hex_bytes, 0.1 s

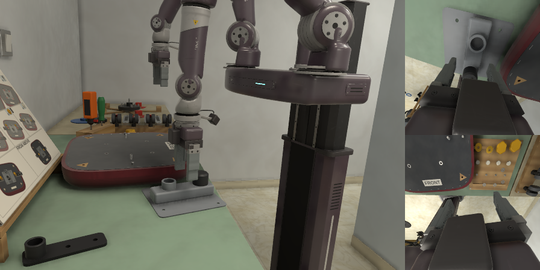R -166 82 1228, 0 100 0, -40 0 91, 94. L -32 278 758, 0 100 0, -44 0 90, 73. Base. Camera 1156, 1 23 97, 100 -4 0

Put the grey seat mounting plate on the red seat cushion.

8008008008008008000008008038D0800800800381800800800
